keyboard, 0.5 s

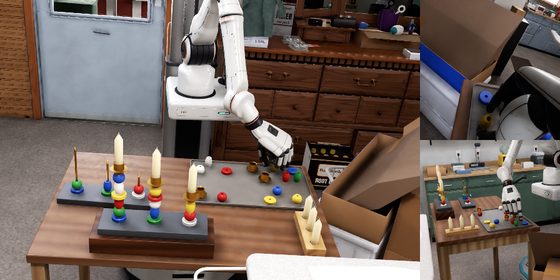R 300 839 1515, 9 97 23, 95 -1 -31, 21, tips 21 37 176, 22 96 178, 9 62 105, -14 57 94, -30 56 84. Camera 874, 4 45 89, 100 -8 0

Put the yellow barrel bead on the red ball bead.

> f4 x1
